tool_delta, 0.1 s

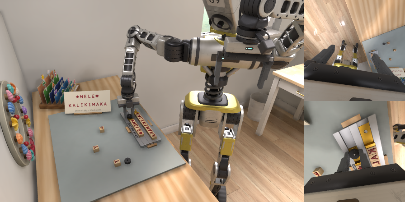R -123 720 969, 0 100 0, 96 0 28, 27. L 248 291 552, 0 100 0, -99 0 16, 110. Base. Camera 766, 0 54 84, 100 0 0

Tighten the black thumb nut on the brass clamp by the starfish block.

R500501500500500503473 L500500500 B500500500
